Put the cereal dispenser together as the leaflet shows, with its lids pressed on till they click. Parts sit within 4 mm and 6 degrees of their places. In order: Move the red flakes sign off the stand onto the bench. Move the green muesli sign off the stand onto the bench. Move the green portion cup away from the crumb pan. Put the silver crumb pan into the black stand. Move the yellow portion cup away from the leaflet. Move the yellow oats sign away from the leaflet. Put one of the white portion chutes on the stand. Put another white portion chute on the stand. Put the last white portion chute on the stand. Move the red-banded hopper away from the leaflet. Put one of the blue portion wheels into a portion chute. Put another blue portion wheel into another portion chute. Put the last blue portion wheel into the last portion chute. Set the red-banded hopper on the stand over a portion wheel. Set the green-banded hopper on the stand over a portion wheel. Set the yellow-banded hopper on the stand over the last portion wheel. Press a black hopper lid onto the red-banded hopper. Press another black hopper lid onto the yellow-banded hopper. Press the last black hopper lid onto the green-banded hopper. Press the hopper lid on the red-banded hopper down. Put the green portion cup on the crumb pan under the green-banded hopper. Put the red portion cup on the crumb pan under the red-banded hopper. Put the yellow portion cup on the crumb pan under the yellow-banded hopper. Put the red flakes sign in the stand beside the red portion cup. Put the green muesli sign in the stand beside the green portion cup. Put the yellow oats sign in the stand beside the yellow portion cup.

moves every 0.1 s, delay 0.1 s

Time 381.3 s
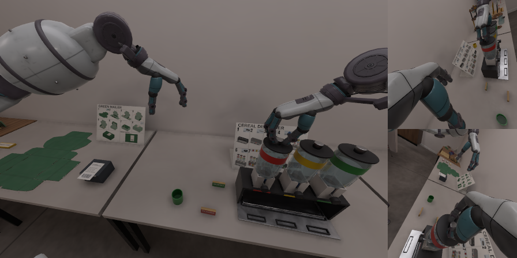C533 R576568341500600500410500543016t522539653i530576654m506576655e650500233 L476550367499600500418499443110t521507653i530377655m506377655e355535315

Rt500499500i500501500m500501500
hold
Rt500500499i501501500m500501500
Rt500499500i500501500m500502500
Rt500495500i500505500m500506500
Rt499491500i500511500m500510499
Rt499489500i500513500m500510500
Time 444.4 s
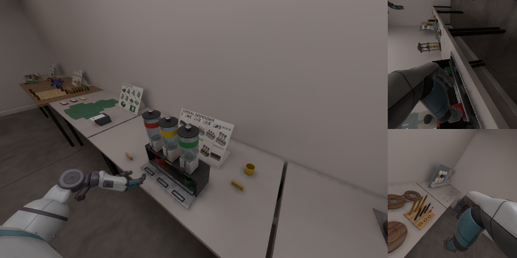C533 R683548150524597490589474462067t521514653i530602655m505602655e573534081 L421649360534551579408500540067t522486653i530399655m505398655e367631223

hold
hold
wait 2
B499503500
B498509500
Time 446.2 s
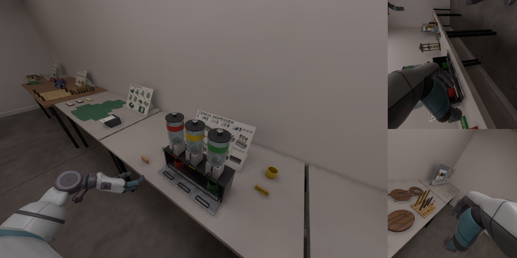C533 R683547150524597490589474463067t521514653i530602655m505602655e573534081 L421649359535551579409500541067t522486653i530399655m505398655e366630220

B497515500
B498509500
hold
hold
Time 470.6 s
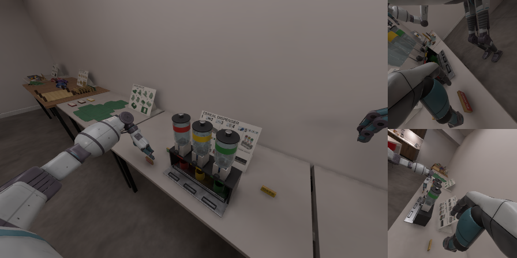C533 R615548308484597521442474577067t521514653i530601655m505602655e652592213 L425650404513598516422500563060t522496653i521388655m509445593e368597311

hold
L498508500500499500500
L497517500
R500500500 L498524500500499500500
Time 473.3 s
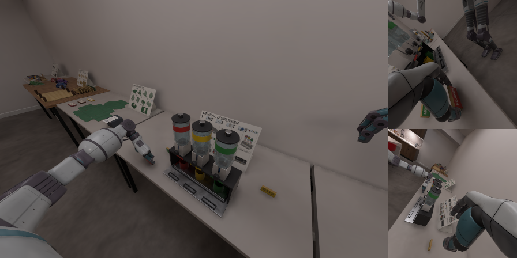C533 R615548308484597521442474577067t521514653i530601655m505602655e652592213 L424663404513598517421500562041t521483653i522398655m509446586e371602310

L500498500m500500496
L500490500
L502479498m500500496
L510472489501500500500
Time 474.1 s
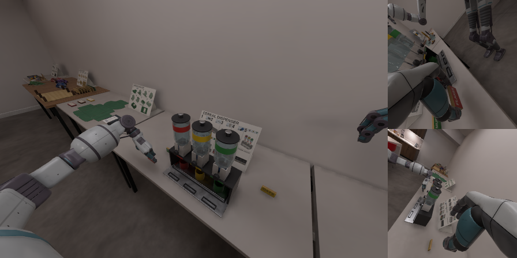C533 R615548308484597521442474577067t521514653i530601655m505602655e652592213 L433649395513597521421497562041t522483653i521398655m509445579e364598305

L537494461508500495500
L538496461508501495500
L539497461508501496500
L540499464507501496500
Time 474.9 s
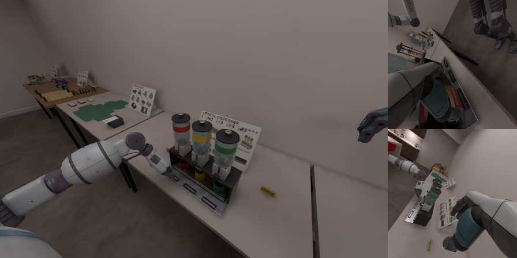C533 R615548308484597521442474577067t521514653i530601655m505602655e652592213 L466650369521590539421492561041t522483653i521398655m509445579e357603290

L510514507
L504508505
L502503501
hold
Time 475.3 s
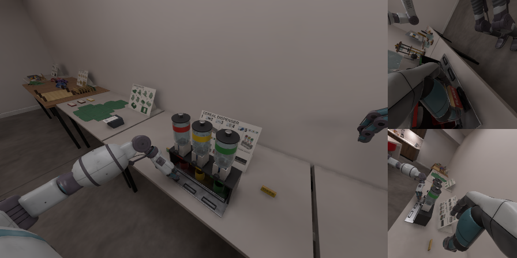C533 R615548308484597521442474577067t521514653i530601655m505602655e652592213 L468654371522590539421493561041t522483653i521398655m509445579e361607291

hold
hold
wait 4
L499502501
L499505503499501500500
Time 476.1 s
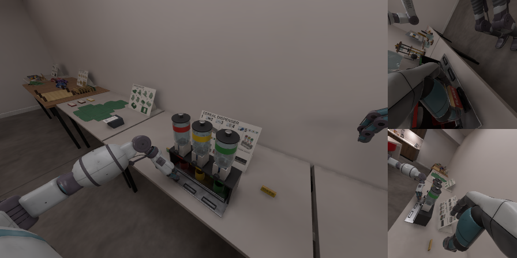C533 R615548308484597521442474577067t521514653i530601655m505602655e652592213 L469654371522590539421493561041t522483653i521398655m509445579e361607291

L500505502
L500503501500500500500
L500503500
L500503500
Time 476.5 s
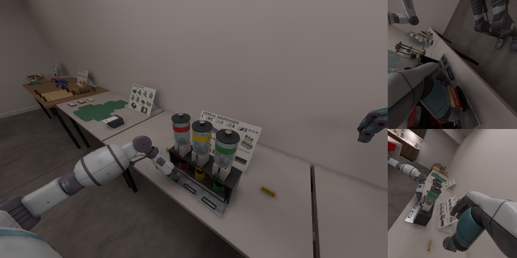C533 R615548308484597521442474577067t521514653i530601655m505602655e652592213 L468656371522590538422493562041t522483653i521398655m509445579e361608291

L500502499
L500501498
L500501497
L500501497
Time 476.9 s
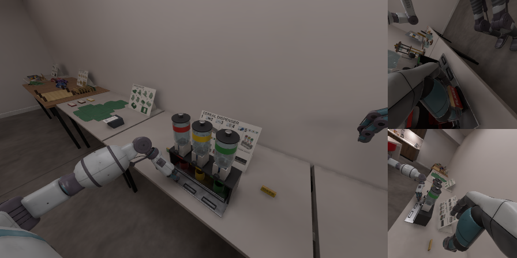C533 R615548308484597521442474577067t521514653i530601655m505602655e652592213 L468657371522590538421493561041t522483653i521398655m509445579e361608291

hold
L500502499499500500500
L501502501496500502500
L502502503492500503500
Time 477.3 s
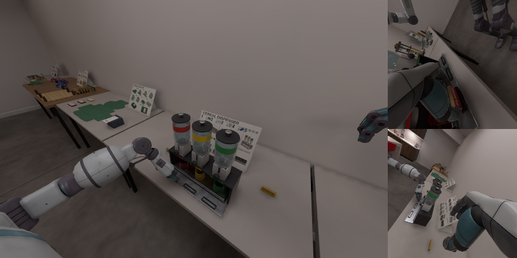C533 R615548308484597521442474577067t521514653i530601655m505602655e652592213 L468658370521590537421493561041t522483653i521398655m509445579e362608292

L503501505490500504500
L503502505489500504500
L503501506488500505500
L502501506489500505500
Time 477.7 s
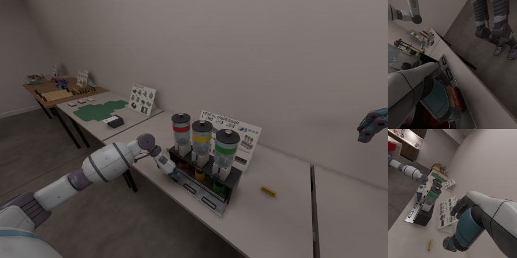C533 R615548308484597520442474577067t521514653i530601655m505602655e652592213 L469658371517595526421497562042t522483653i521398655m509445579e366609297

L502500504493500503500
hold
hold
hold
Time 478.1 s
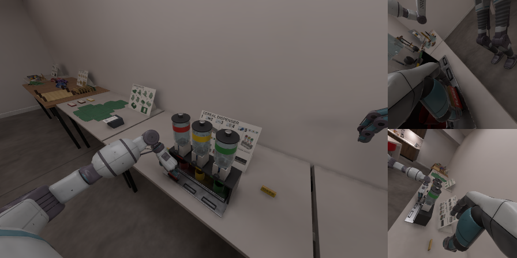C533 R615548308484597520442474577067t521514653i530601655m505602655e652592213 L469659372513598516422500562041t522483653i521398655m509445579e371610302

hold
L500501500
L500503500
L500503500
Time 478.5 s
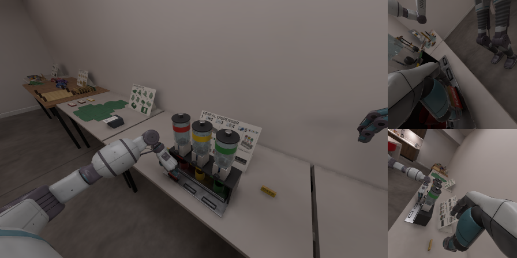C533 R615548308484597521442474577067t521514653i530601655m505602655e652592213 L469659372513598516422500562041t522483653i521398655m509445579e371610302

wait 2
Lt500489499i502511499
Lt500496500i501504500
Lt500501500i500499500
hold
Lt500501500i499499500
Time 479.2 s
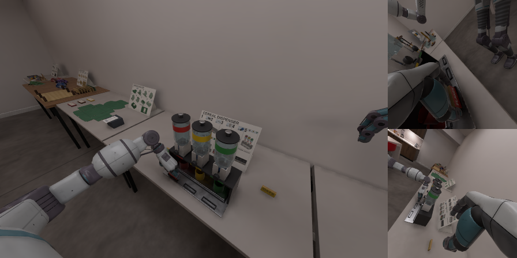C533 R615548308484597521442474577067t521514653i530601655m505602655e652592213 L469659373513598516422500562044t522485653i521396655m509445579e371611302

Li500499500
Lt500503500i500497500
Lt500508500i500493500m500501504
Lt500511500i500491500m500501508
Lm500502509
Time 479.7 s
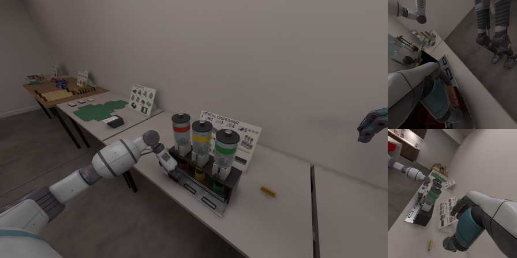C533 R615548308484597521442474577067t521514653i530601655m505602655e652592213 L469660372513598516422500562051t522490653i521391655m509446581e371611302

Li501498500m500500508
Lm500499506
Li500501500m500499504
Lm500500503
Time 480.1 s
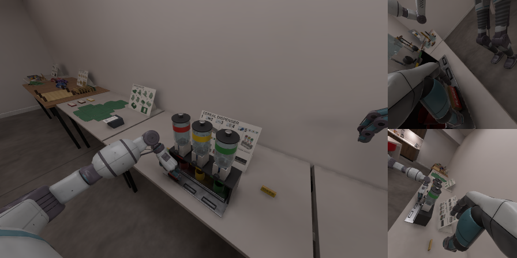C533 R615548308484597521442474577067t521514653i530601655m505602655e652592213 L469660373513598516422500562060t522497653i522388655m509446591e371611302

hold
Lm500500501
hold
L500498500
L500489499
L498478497
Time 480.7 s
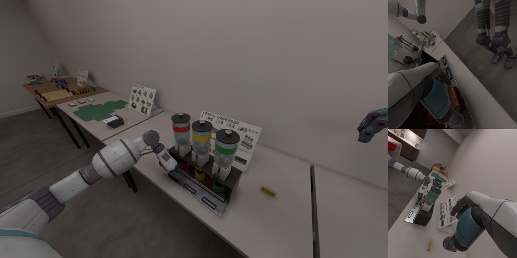C533 R615548308484597521442474577067t521514653i530601655m505602655e652592213 L469659372513598516422500562060t522497653i521388655m509446593e371610302

L490471488
L480470481
L466474488500500499500
L456481503501500498500
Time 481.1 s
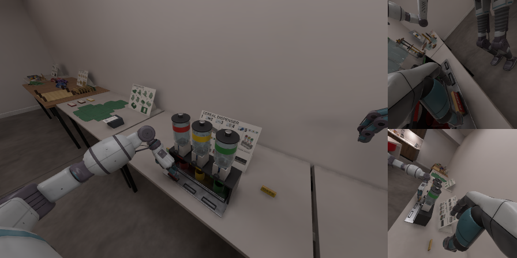C533 R615548308484597521442474577067t521514653i530601655m505602655e652592213 L463647367513598516421500562060t522497653i521388655m509446593e361601298

L452488518502500498500
L454492528502500498500
L459495534503500498500
L464496539504500497500
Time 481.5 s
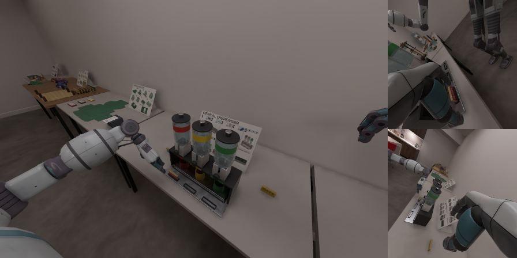C533 R615548308484597521442474577067t521514653i530601655m505602655e652592213 L444642376516597519421501562060t522497653i521388655m509446593e355594295

L473497544504500497500
L483498549504500498500
L498500551505500498500
L511501551505500498500
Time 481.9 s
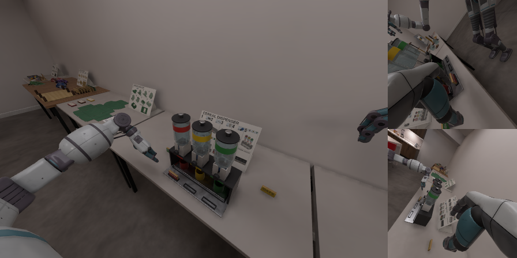C533 R615548308484597521442474577067t521514653i530601655m505602655e652592213 L435640392521595524422502562060t522497653i521388655m509446593e359596301

L524502548505500498500
L532502544504499498500
L536503541504499498500
L536506537504499499500
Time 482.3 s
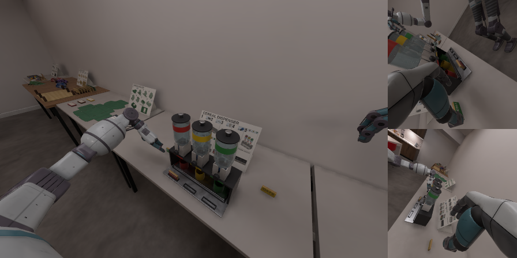C533 R615548308485597520442474577067t521514653i530601655m505602655e652592213 L442641412525592529422502563060t522497653i521388655m509446593e375601314

L531511530504500500500
L524517521
L513519511
L505518504501499500500e504503500
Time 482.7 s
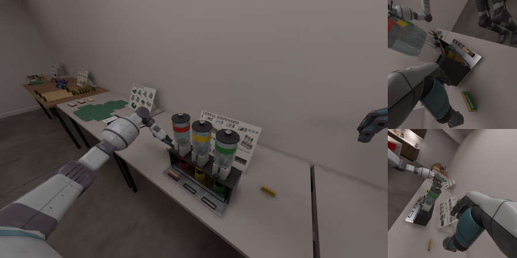C533 R615548308484597520442474577067t521514653i530601655m505602655e652592213 L455646425527591532422501563060t522497653i521388655m509446593e390604324

L501511500
hold
hold
hold
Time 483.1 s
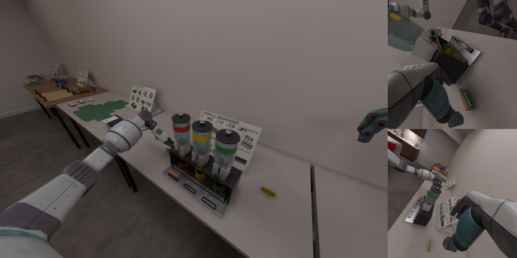C533 R615548308484597521442474577067t521514653i530601655m505602655e652592213 L456650426526591533422500562060t522497653i521388655m509446593e391605324

hold
hold
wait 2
L499508501
L497517501
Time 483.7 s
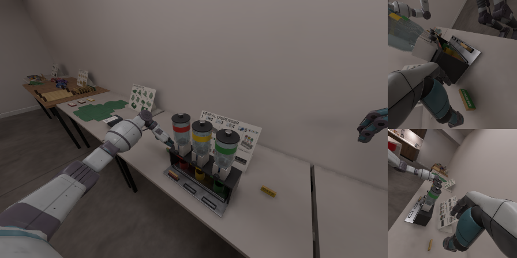C533 R615548308484597521442474577067t521514653i530601655m505602655e652592213 L456650426526591533422500562060t522497653i521388655m509446593e391605324

L498524500
L498524501
L500520500
L500515500
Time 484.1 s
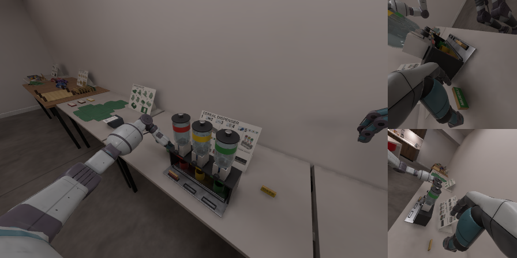C533 R615548308484597521442474577067t521514653i530601655m505602655e652592213 L455659426526591533422500562060t522497653i521388655m509446593e393607323

hold
L500503500
hold
hold
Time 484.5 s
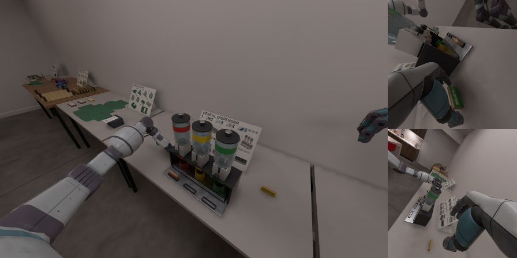C533 R615548308484597521442474577067t521514653i530601655m505602655e652592213 L455663427526591533422500562060t522497653i521388655m509446593e394608323

Lt500498500i500501500
Lt500495500i500504500
Li500504500
Lt500495500i500505500
Lt500495500i500505500
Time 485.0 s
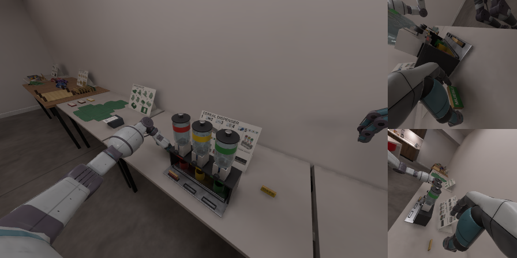C533 R615548308484597521442474577067t521514653i530601655m505602655e652592213 L455663426526591533422500562055t522493653i521391655m509446593e394608323

Li500505500
Lt499496500i500505500
Lt500496500i500505500
Lt500496500i500505500
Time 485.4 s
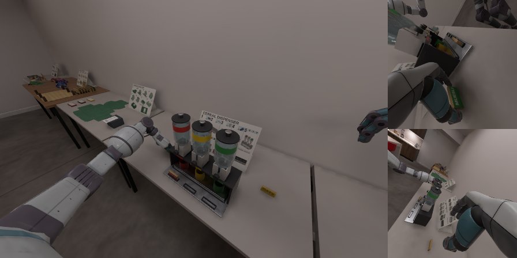C533 R615548308484597521442474577067t521514653i530601655m505602655e652592213 L455663426526591533422500562047t522488653i521397655m509446593e394608323

Lt500501500i500501500
Lt500496500i501505500m500500499
Lt500490499i501510499m500500496
Lt501485499i502514499
Lm500500496
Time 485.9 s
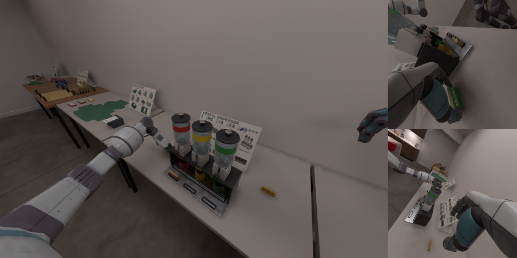C533 R615548308484597521442474577067t521514653i530601655m505602655e652592213 L455663426526591533422500562043t521487653i522400655m509446592e394608323

Lt501484499i502515499m500500496
Lm500500496
Lm500500496
L500498500m500500496
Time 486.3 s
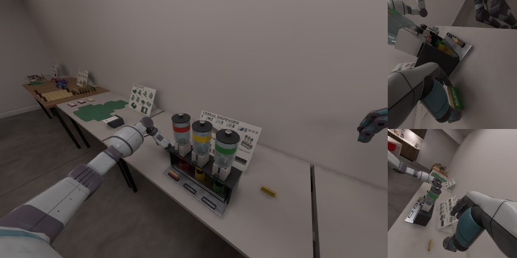C533 R615548308484597521442474577067t521514653i530601655m505602655e652592213 L455663426526591533422500562042t522485653i522401655m509446586e394608323

L500488500
L498477497m500500496
L491471486
L482474472
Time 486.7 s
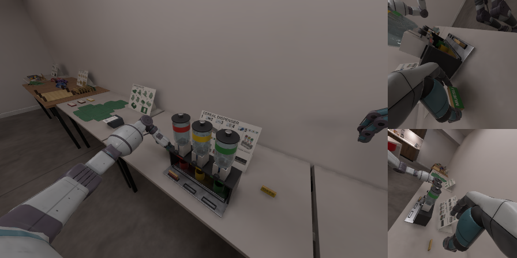C533 R615548308484597521442474577067t521514653i530601655m505602655e652592213 L455658426526591533422500562042t522485653i522401655m509446582e392607323

L474481461m500499498
L470488455e451492463
L471494451501501500500e448486459
L474497450503502500500e442470459
